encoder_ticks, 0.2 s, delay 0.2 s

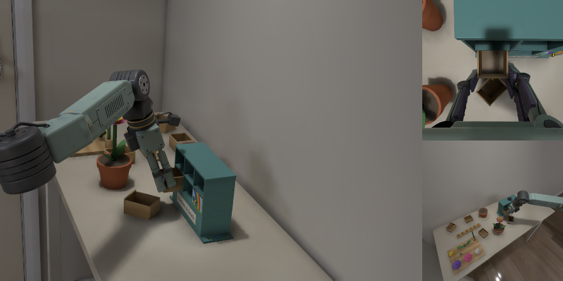R joints 37 109 -83 98 -85 81 49, 792 147 92, 33 8 -94, 24 -97 0, 53. Torso joints 568. Base. Camera 645 -1154 746, 18 90 -39, 98 -16 8
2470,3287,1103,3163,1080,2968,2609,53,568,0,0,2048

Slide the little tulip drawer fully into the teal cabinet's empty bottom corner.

2447,3283,1092,3123,1073,2965,2591,46,568,0,0,2048
